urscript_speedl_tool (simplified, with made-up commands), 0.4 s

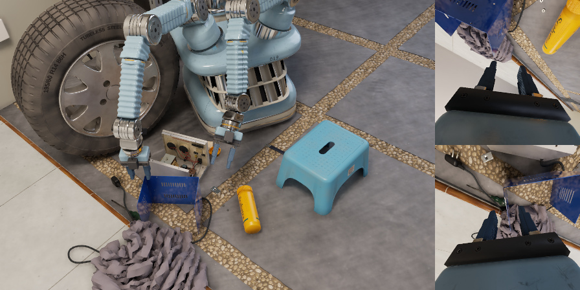R -339 1134 1004, 0 100 0, 100 0 -6, 46. L -56 1126 1036, -30 65 -70, 95 29 -14, 46. Camera 1356, -4 71 71, 100 6 0

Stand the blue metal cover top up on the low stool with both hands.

right: speedl(in_tool([-0.007, -0.012, 0.060, 0.00, 0.00, 0.03]), a=5)
right: rq_move(130)
left: speedl(in_tool([0.026, -0.014, 0.066, 0.04, -0.09, 0.04]), a=5)
left: rq_move(131)
